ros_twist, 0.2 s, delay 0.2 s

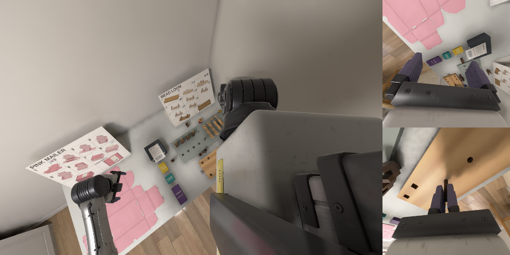R -40 -198 74, 0 0 -100, -100 -6 0, 9. L 497 4 329, 0 0 -100, 0 -100 0, 94. Base. Head -86 69. Camera 164 -56 974, 3 -36 -93, -100 -7 0

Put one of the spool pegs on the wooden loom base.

right_twist: {linear: {x: 0.005, y: -0.002, z: 0.002}, angular: {x: 0.00, y: 0.00, z: 0.00}}
right_gripper: {position: 0.000}
left_twist: {linear: {x: 0.000, y: 0.000, z: 0.000}, angular: {x: 0.00, y: 0.00, z: 0.00}}
left_gripper: {position: 0.094}
cmd_vel: {linear: {x: 0.000, y: 0.000}, angular: {z: 0.00}}
head: {pan: 0.00, tilt: 0.00}
